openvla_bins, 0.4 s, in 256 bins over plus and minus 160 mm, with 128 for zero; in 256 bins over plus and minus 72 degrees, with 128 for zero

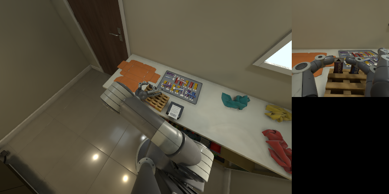R 38 -113 873, 59 -70 40, 81 52 -29, 30, tips 0 -29 158, 30 114 166, 0 24 160, -30 116 164. Base. Camera 1658, 0 -50 -87

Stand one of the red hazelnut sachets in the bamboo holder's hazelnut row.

186 116 117 112 115 137 59 128 129 128 128 133 124 128 128 128 128 133 124 128 128 128
